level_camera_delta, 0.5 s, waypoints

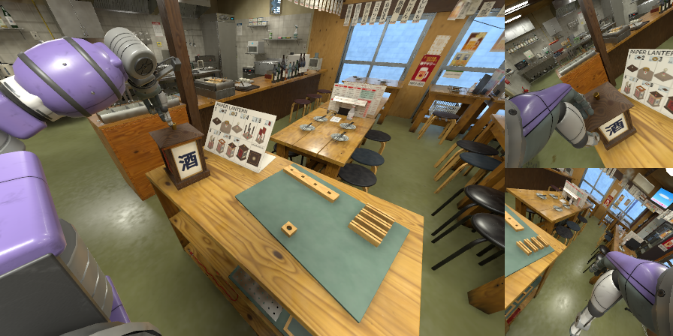R 505 203 -48, 0 100 0, 65 0 76, 96, tips 15 -12 123, 21 106 124, 4 106 125, -13 107 122. L -282 208 542, 10 99 13, 59 4 -80, 36, tips 15 -21 124, 23 -72 126, 7 -72 126, -10 -40 66. Base. Head 40 37. Camera 556, 0 60 80, 100 0 0

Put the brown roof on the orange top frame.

R500500500t500500500 L504501489499500499501t500500500i500501500r500500500 B500500500 E500500
